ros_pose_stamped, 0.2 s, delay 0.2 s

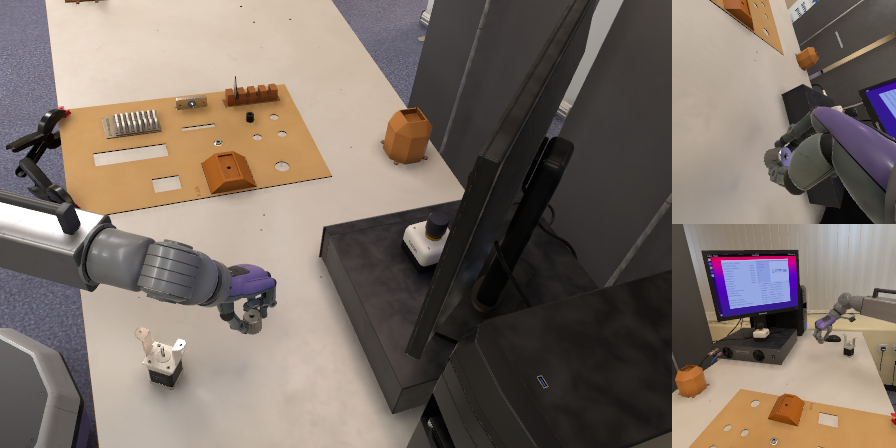R 236 -694 94, -3 -31 -95, 99 -12 1, 22, tips 15 27 122, 24 63 123, 6 64 122, -8 29 65, -17 31 56. Camera -255 -962 921, 66 21 -73, 41 -90 11
pose: {position: {x: 0.2365, y: -0.6945, z: 0.0941}, orientation: {x: 0.740, y: 0.654, z: -0.116, w: 0.107}}
gripper: {position: 0.0220}
thumb: {thumb_x: 0.0154, thumb_y: 0.0267, thumb_z: 0.1221}
index: {index_x: 0.0236, index_y: 0.0634, index_z: 0.1230}
middle: {middle_x: 0.0057, middle_y: 0.0639, middle_z: 0.1223}
ring: {ring_x: -0.0081, ring_y: 0.0287, ring_z: 0.0646}
little: {little_x: -0.0169, little_y: 0.0310, little_z: 0.0564}

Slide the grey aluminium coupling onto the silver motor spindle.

pose: {position: {x: 0.2168, y: -0.6990, z: 0.0947}, orientation: {x: 0.687, y: 0.710, z: -0.106, w: 0.113}}
gripper: {position: 0.0071}
thumb: {thumb_x: 0.0178, thumb_y: 0.0465, thumb_z: 0.1150}
index: {index_x: 0.0217, index_y: 0.0516, index_z: 0.1200}
middle: {middle_x: 0.0054, middle_y: 0.0556, middle_z: 0.1195}
ring: {ring_x: -0.0086, ring_y: 0.0289, ring_z: 0.0638}
little: {little_x: -0.0160, little_y: 0.0312, little_z: 0.0567}
